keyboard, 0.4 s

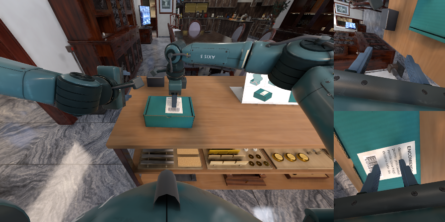R 33 310 411, 1 100 3, 4 -3 100, 40. L -143 199 359, 7 42 91, -3 91 -41, 69. Base. Head 0 42. Camera 1225, 0 67 74, 100 0 0

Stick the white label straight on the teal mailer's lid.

R> f14 s1
